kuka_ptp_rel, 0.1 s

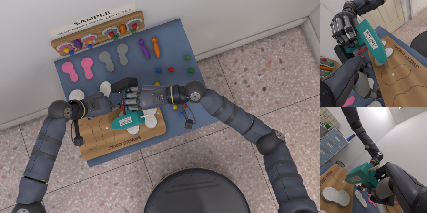R joints 50 4 -52 79 98 -44 -64, 517 214 910, 13 71 -70, -14 71 69, 22, tips 15 26 124, 20 64 125, 4 63 125, -13 62 122, -28 61 109. L joints 76 67 -85 90 118 -62 -64, 513 312 826, 0 -1 -100, -23 97 -1, 31, tips 16 -16 107, 16 -81 107, 6 -43 74, -10 -40 66, -21 -39 60. Torso joints 598. Base. Camera 318 135 2164, 14 -2 -99, -13 -99 0

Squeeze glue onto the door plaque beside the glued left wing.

R: PTP_REL {A1 -0.26, A2 2.52, A3 1.00, A4 2.91, A5 0.33, A6 -0.97, A7 1.36}
R: GRIP(6.9)
L: PTP_REL {A1 -0.14, A2 0.28, A3 -0.02, A4 0.31, A5 -0.73, A6 1.76, A7 2.69}
L: GRIP(31.2)
L: SET_index({index_x 0.3, index_y 1.3, index_z 0.6})
